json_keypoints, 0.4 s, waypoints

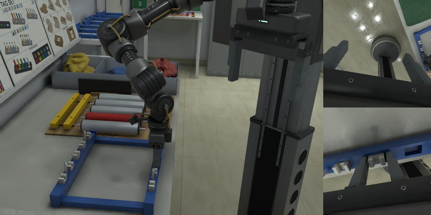R 384 -159 59, 0 -1 -100, -74 -67 0, 36. L 564 288 491, 0 0 -100, 0 -100 0, 110. Base. Camera 1097 598 691, -64 -66 -39, -73 68 3
{"right": {"points": [384.4, -158.6, 179.0, 405.2, -140.5, 58.9, 363.6, -178.0, 59.2]}, "left": {"points": [563.6, 287.9, 611.0, 563.7, 222.9, 491.0, 563.6, 352.9, 491.0]}, "base": [0.0, 0.0, 0.000]}

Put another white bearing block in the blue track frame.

{"right": {"points": [384.5, -158.5, 184.5, 408.3, -137.5, 64.4, 360.8, -180.5, 64.6]}, "left": {"points": [564.2, 287.8, 611.1, 564.2, 222.8, 491.1, 564.1, 352.8, 491.1]}, "base": [0.0, -0.1, 0.000]}
